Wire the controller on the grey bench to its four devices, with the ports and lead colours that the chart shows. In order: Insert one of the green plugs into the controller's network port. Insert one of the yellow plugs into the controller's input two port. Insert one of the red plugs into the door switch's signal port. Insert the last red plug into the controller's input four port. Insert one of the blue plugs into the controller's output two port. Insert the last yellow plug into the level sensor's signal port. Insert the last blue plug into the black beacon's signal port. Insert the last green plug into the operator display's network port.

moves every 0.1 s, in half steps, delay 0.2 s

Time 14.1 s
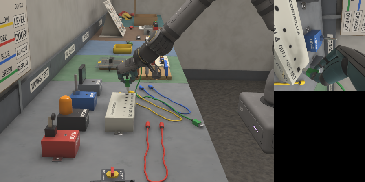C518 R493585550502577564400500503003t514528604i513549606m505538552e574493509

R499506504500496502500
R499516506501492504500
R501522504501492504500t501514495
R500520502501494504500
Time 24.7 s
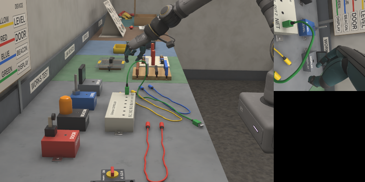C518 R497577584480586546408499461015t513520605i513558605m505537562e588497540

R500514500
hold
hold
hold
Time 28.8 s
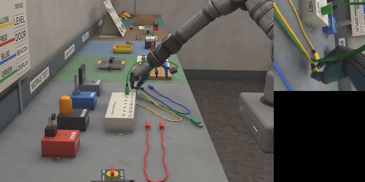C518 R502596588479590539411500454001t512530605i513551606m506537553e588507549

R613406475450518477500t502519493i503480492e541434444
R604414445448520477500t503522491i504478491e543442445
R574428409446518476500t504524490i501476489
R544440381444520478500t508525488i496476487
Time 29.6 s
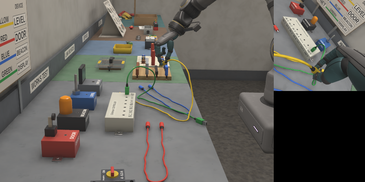C518 R525570562504599484403500475000t508531604i514550606m506538553e595489529

R437484363439520487500e482504500
R423490370441518489500
R411498379440520491500
R401508385442518494500
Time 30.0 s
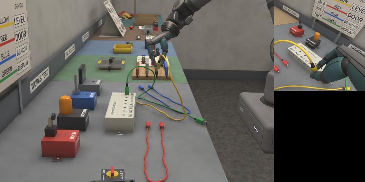C518 R515567538508587451401501486001t516530605i513550606m506538553e592489528

R399528393445518497500t500527487
R405554402447518497500
R424586424451518498500e433582562
R447608448457516500500
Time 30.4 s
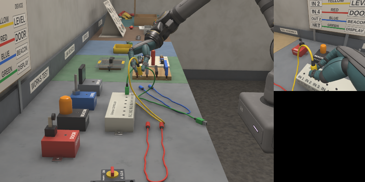C518 R499569518504566425400501495001t518530605i513550606m506538553e583496533

R472602472471512501500
R486580488t498527487
R497548497
Rt496520492i504480492
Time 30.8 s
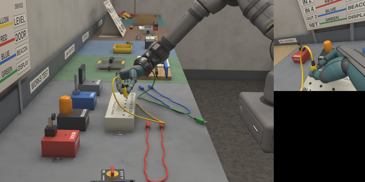C518 R492585511499549413400501502001t518530605i513550606m506538553e574510542

Rt495513495i502486495
hold
R500500500t498514495
hold
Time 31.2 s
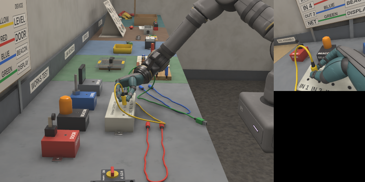C518 R492588511498550413400501503002t512530605i513551606m506538553e573512543

hold
hold
R500506500498500500500
R502514500497500497500t503514496
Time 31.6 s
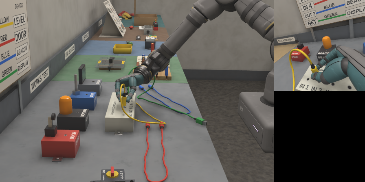C518 R492588511498550413400501503002t511530605i513550606m506538553e573512543

R502518500
R500516500
R500512500
R500512500
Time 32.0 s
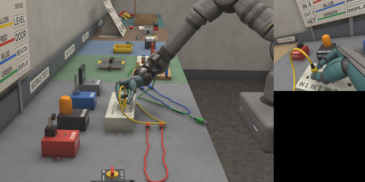C518 R492590511499548412400502502002t512529605i513550606m506538553e572513544

hold
Rt502516494i503485494
Rt501519493i503482493
Rt502521492i504480492
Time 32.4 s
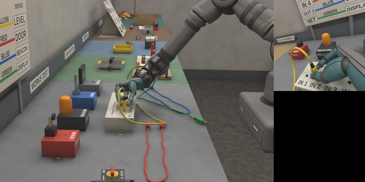C518 R492591511499548412400502502002t513529605i513550606m506538553e572514544

Rt501523490i504477490
Rt502525489i505475489
R500504500500500500500t502528487i505473487
R500504502500500502500t502527487
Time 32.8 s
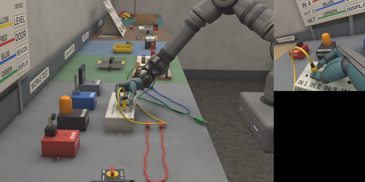C518 R492591511499548412400502503001t513530605i513550606m506538553e572514544

R500506502
R500508502501500504500
R500510500
hold
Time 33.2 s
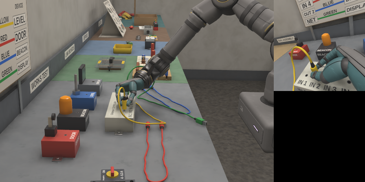C518 R492592511498548412400501502001t513531605i514550606m506538553e572515545

hold
hold
R499508498500500502500t502530485i505469483
R499512498500500506500t503533482i506466480
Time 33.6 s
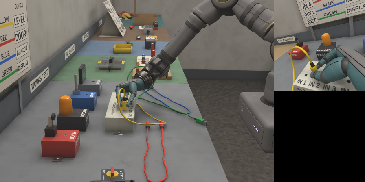C518 R492592511498548412400499502001t514531605i514550606m506538553e572515545

R500514500t503534481i506466479
R500516500500502506500
R500518500500500506500
R500520498500500506500
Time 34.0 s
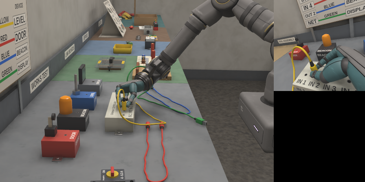C518 R492593511496548412400496502000t515531605i514550606m506538553e572516546

R502520500501500504500
R502520500501500504500
R502518499
Rt499531482i507464479
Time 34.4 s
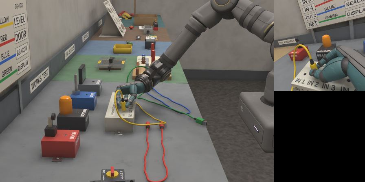C518 R492594511494547412400491502000t519533604i514551606m506538553e572518547

hold
hold
hold
R500508498
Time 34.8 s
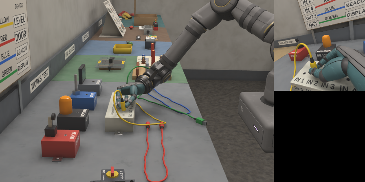C518 R492594511493547412401490502000t522534603i513552606m506538553e572519548

R500504498
R500500498
R503498497
hold
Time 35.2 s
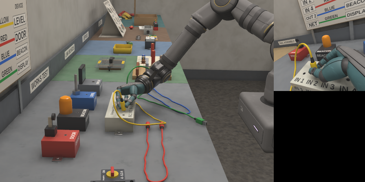C518 R492594511493548412400490502000t521534603i513551606m506538553e572519548

hold
hold
R504500499500500506500e510506511
R508502500501500513500
R508504500500500518500
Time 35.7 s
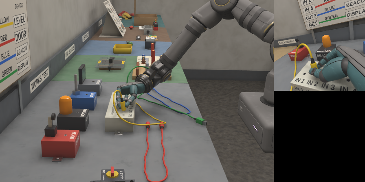C518 R492594511493548412400491502000t520534604i513552606m506538553e573518548

R509508498500500518500
R506512500500500516500
R505514497501500515500
R504514499
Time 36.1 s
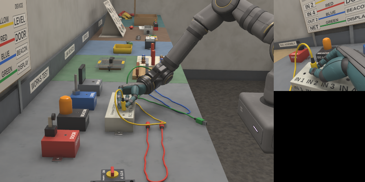C518 R492594511488547413402481503000t521535603i513552606m506538553e575521551

Rt496527484
hold
Rt494525486i508462478
hold
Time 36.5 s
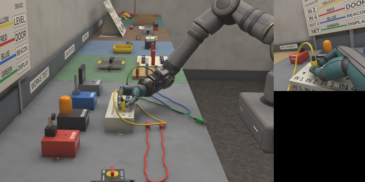C518 R492595511486546413403475503000t523537602i512553607m506538553e575523552

hold
R509512498500500506500
R511514497501500515500
R511516497501500519500
R509516498501500519500t495525485
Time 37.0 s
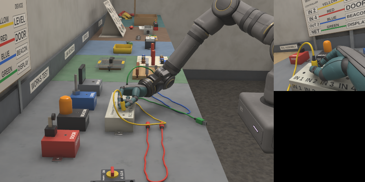C518 R493595511484546413404471503000t523539602i512555607m506538553e575524553

hold
R507512498
Rt494520487
hold
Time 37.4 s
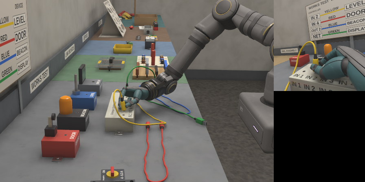C518 R493596512479544413407463503000t524543600i512556607m506538553e576527554

hold
R507510496t493519489
R509510496
R511512497
R509514496
Rt492517489
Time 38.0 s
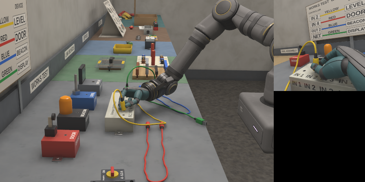C518 R493596511479544413407462503000t525544600i512558607m506538553e576527555

Rt493518488
hold
hold
R507504498t492514492i508458480
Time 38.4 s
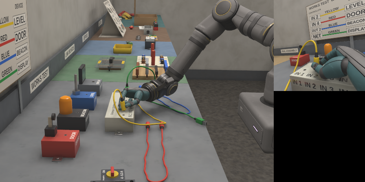C518 R494596511479544413407462503000t525546599i512559607m506538553e576527555

R507498498t492512493i508459481
R505492497t492511493i508460482
R505488495500498498500t492511494i507461483
R505486495i507463484
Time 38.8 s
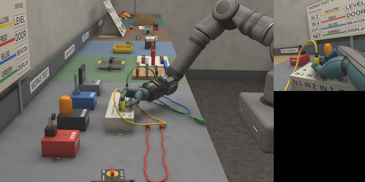C518 R494596511479545413407463503000t524544600i512559607m506538553e576526555

R505484497t494515492i507465485
R504482499
R502478499t497518490i506467486
R502480499i506468487
